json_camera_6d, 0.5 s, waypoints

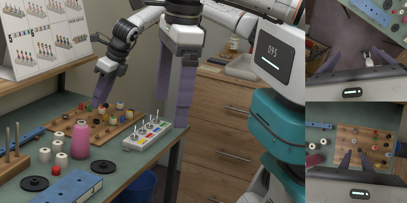R -174 1 1631, -36 82 45, 43 -28 86, 37. L 34 9 976, -11 93 36, -23 -37 90, 128. Camera 696, 11 -93 -36
{"right": {"position": [-0.174, 0.001, 1.631], "rotation": [-0.829, -0.499, 0.253, 0.431, -0.282, 0.857], "gripper": 0.037}, "left": {"position": [0.034, 0.009, 0.976], "rotation": [-0.968, -0.016, -0.252, -0.228, -0.372, 0.900], "gripper": 0.128}}

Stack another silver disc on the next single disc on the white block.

{"right": {"position": [-0.274, -0.007, 1.665], "rotation": [-0.835, -0.483, 0.263, 0.431, -0.278, 0.858], "gripper": 0.037}, "left": {"position": [0.034, 0.010, 0.976], "rotation": [-0.968, -0.015, -0.252, -0.229, -0.372, 0.900], "gripper": 0.128}}
